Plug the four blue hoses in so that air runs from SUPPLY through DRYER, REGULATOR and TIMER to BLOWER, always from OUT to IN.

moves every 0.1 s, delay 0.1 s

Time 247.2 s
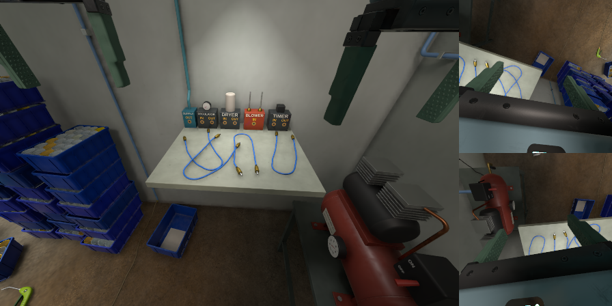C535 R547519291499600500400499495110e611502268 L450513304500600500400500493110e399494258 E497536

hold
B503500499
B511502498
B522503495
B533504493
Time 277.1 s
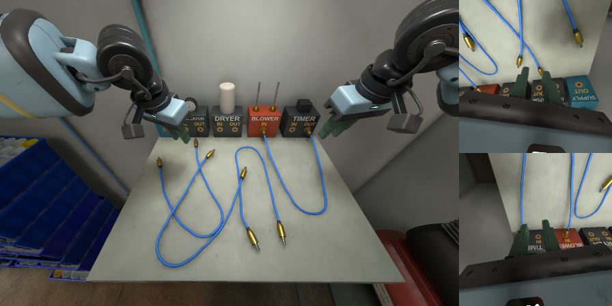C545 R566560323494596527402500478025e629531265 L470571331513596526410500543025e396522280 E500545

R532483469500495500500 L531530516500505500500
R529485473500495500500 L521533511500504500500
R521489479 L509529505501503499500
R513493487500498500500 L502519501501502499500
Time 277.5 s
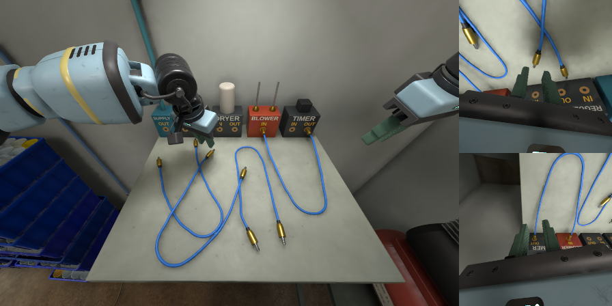C545 R580552310492596528404500471025e638532250 L484583338514596525413500549025e408528288 E500545

R506496494 L499510500
hold
L500500500
hold
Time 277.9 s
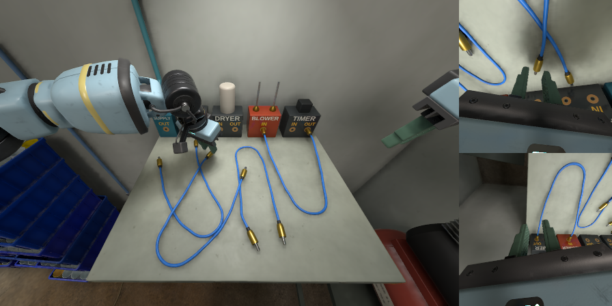C545 R583550306491596528405500469025e641532246 L485588338515596525414500551025e408531289 E500545

hold
hold
R500500501
hold
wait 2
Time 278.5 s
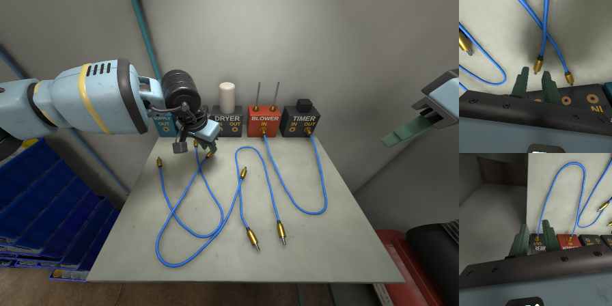C545 R583550306491596528405500469025e641532246 L485588338515596525414500551025e408530289 E500545

L499501500
L498503499
L498504498
L498504498
L497505498500499501500
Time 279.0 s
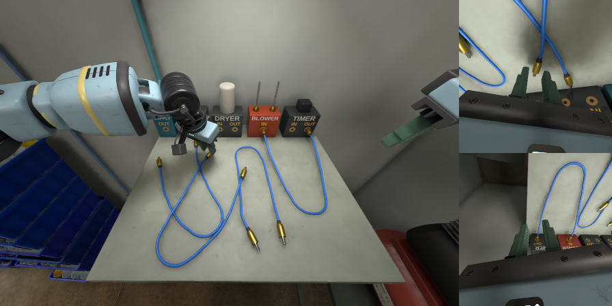C545 R583550306491596528405500469025e641532246 L484589338515596525414500551025e407531289 E500545

L497505498
L499505499
L500505500
L500506500
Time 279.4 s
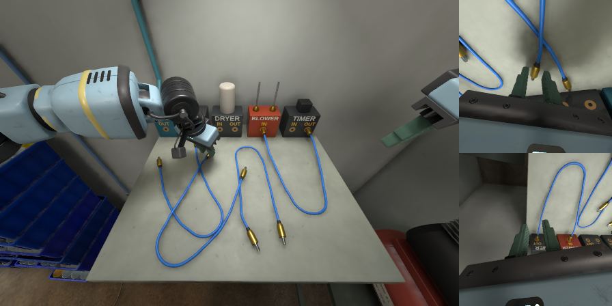C545 R583550306491596528405500469025e641532246 L483592337514596525413499550025e407532288 E500545

L500506500
L500506500
L500506500
L500506500
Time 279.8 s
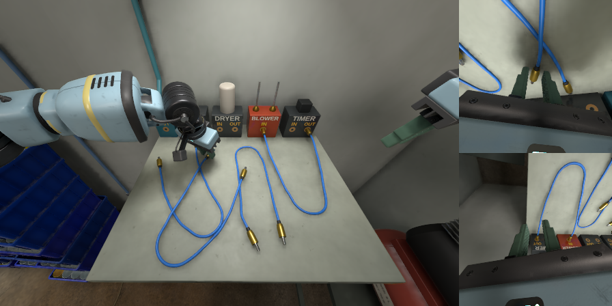C545 R583550306491596528405500469025e641532246 L483594337514596525413499550025e407533289 E500545

L500506500
L500506500
L500505500
L500500500
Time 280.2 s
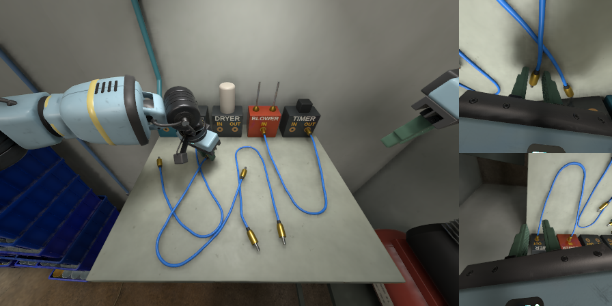C545 R583550306491596528405500469025e641532246 L483596337514596525414499550025e407534289 E500545

hold
hold
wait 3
L500500500500500500475
hold
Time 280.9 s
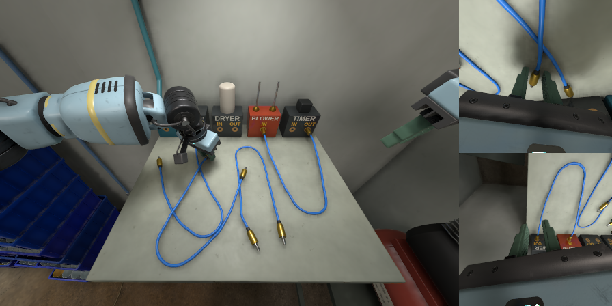C545 R583550306491596528405500469025e641532246 L483596337514596525413499550025e407534289 E500545

L500501500
hold
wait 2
L500491500500499500500
L498480501500496500500
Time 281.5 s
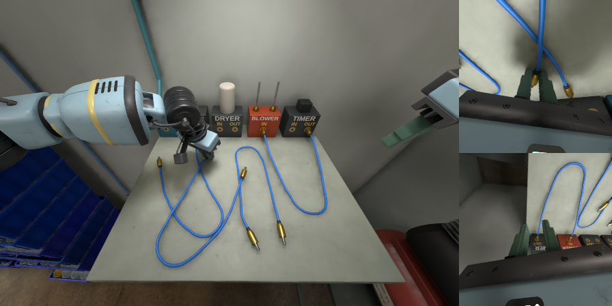C545 R583550306491596528405500469025e640532246 L483596337514596525413499550014e407534289 E500545

L489470504500490499500
L478470507501485499500
L465479510502480499500
L458493513502478499500
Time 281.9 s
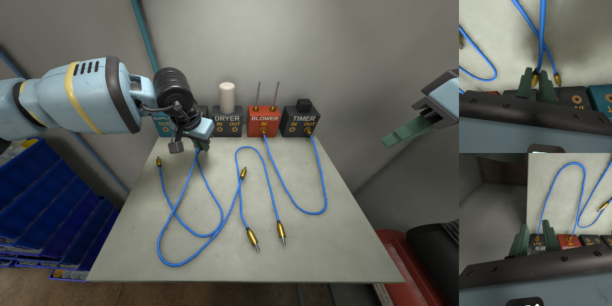C545 R583550306491596528405500469025e640532246 L480587338512596527409500541014e404529287 E500545

L461504519501478499500
L470510523501481500500
L484512522501486500500
L495510517501492500500
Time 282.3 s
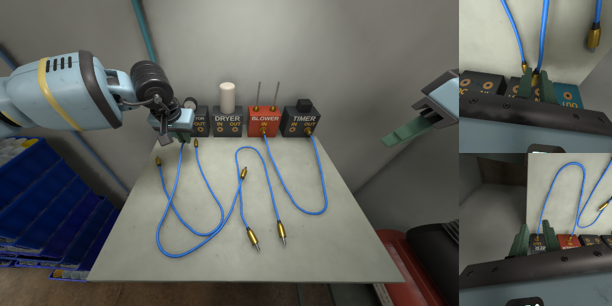C545 R583550306491596528405500469025e641532246 L463586346503595532400501508014e398530284 E500545

L499506509
L499502503500499500500e503498501
L500500500
hold
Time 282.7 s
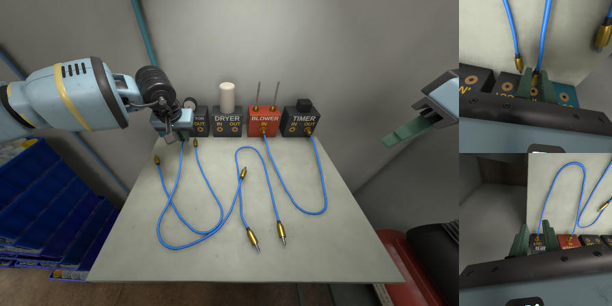C545 R583550306491596528405500469025e640532246 L461588351501594533400500501014e400531285 E500545

hold
hold
L498499505
L496499510501500501500
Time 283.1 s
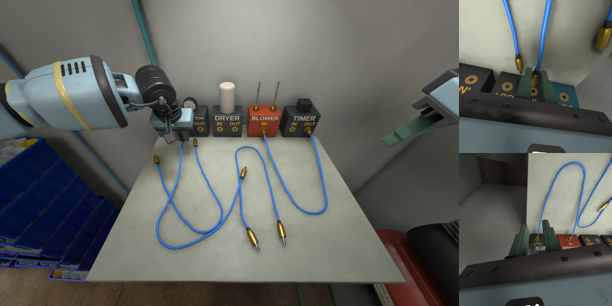C545 R583550306491596528405500469025e640532246 L461588351501595533400501500014e400530285 E500545

L496500511
L499500508
L500500507
L500500507
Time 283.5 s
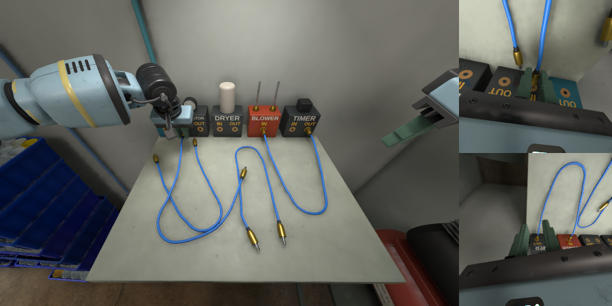C545 R583550306491596528405500469025e640532246 L460588355500594533400500500014e402531286 E500545

L501499506
hold
hold
hold
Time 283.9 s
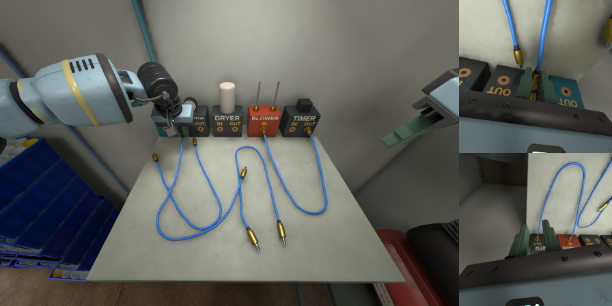C545 R583550306491596528405500469025e641532247 L460588356499595532400499500014e403531287 E500545

L500499505
L500499507
L500499509
L500498508
L500498510502500499500
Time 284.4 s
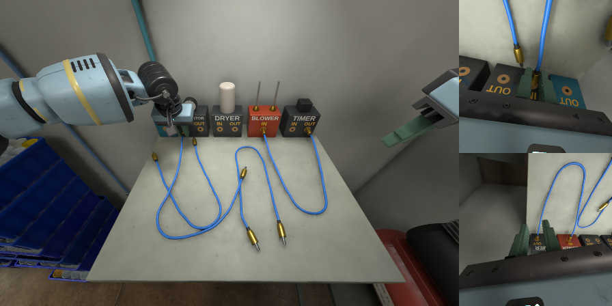C545 R583550306491596528405500469025e641532247 L460588357499595532400499500014e404531287 E500545

L499498512
L499498514
L499498513
L498498515
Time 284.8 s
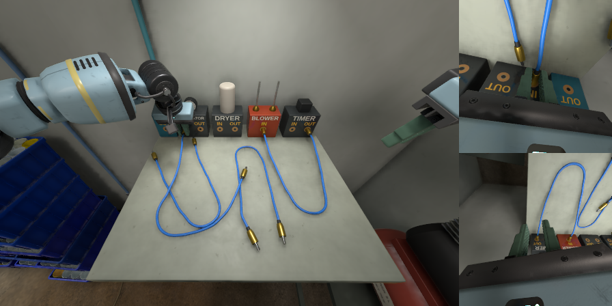C545 R583550306491596528405500469025e641532247 L459588359500595531400500500014e405532288 E500545

L498498517
L498497520
L498497521
L498498522
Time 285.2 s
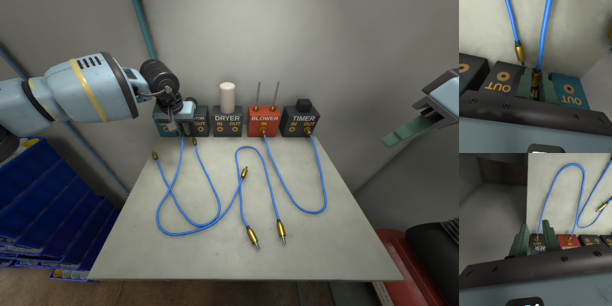C545 R583550306491596528405500469025e641532247 L460588360500596529400500501015e406532289 E500545

L498498522
L498498522
L498498522
L500502503500500500500
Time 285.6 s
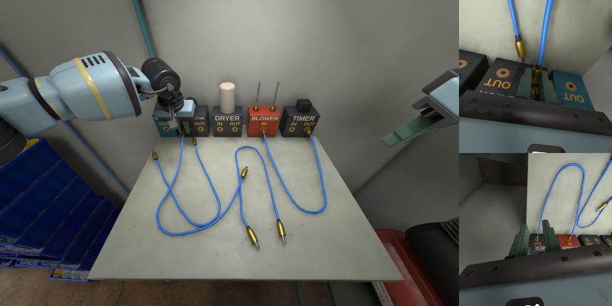C545 R583550306491596528405500469025e641532248 L460588362500596529400500500014e408532290 E500545

hold
hold
hold
hold
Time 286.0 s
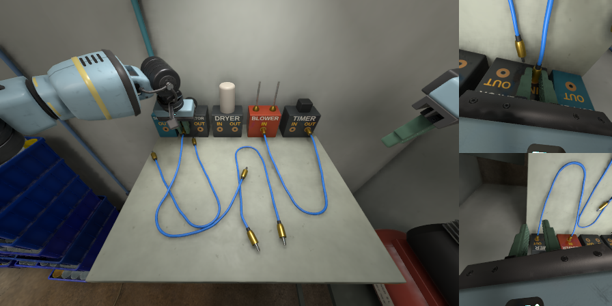C545 R583550306491596528405500469025e641532247 L459588361500596528400500500014e407532289 E500545

hold
L500503501
L500503499
hold
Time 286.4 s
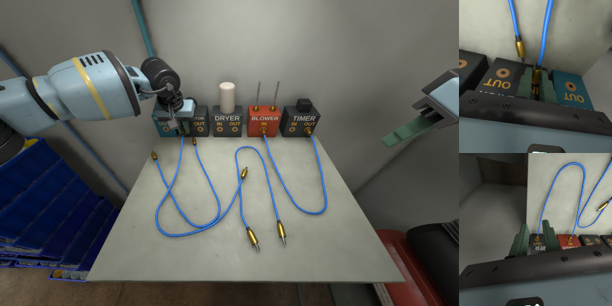C545 R583550306491596528405500469025e640532247 L459588361500596529400500500014e407532289 E500545

hold
hold
L500500500500500500500
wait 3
L500500500500500500510
L500500500500500500507
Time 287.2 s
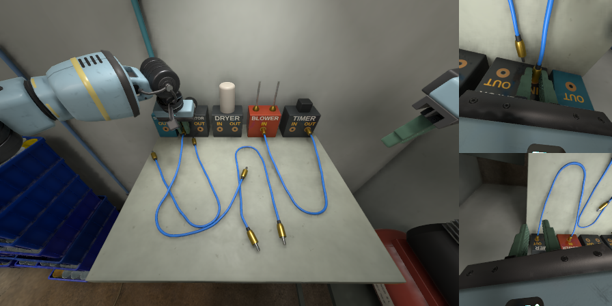C545 R583550306491596528405500469025e640532246 L459588361500596529400500500015e407532288 E500545

hold
hold
L500497497
L500488491499499500500
L503480485499496500500
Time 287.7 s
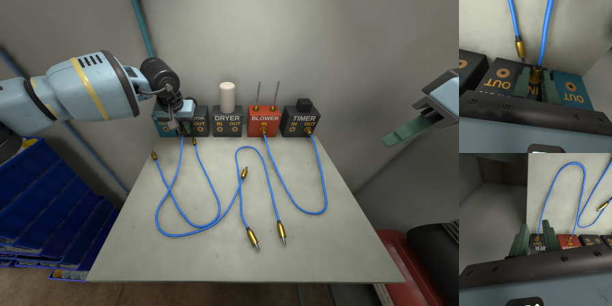C545 R583550306491596528405500469025e640532246 L459588360500596529400500500021e406532288 E500545

L513476479500488500500
L522486479500482500500
L523511488499482500500
L517530498499485500500
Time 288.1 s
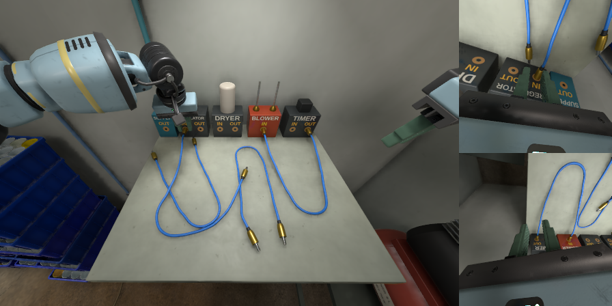C545 R583550306491596528405500469025e641532247 L465579353496596529401500484021e408527288 E500545

L508531503500491500500
L502521503500496500500
L500510501
L500503501
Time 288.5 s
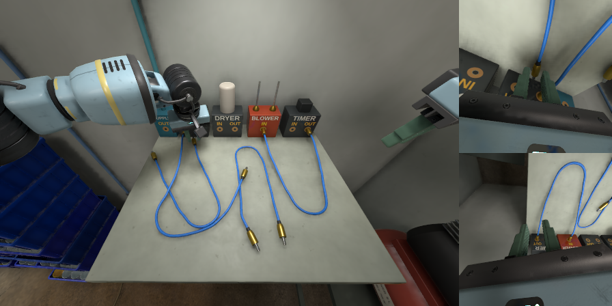C545 R583550306491596528405500469025e640532246 L469591352491596527405500469021e413531291 E500545

hold
hold
hold
L498501502
L497502504501501500500
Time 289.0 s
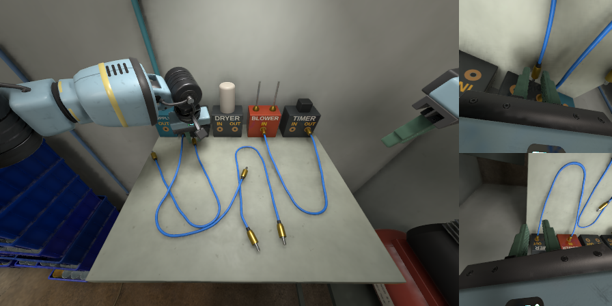C545 R583550306491596528405500469025e640532246 L469591353491596527405500469021e413532291 E500545

L498504503
L499505501
L500506500
L500506500
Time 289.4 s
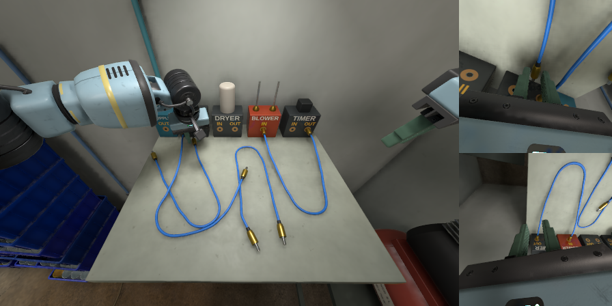C545 R583550306491596528405500469025e641532246 L468593354491596528405500470021e413533291 E500545

L500506500
L500506500
L500506500
L500506500
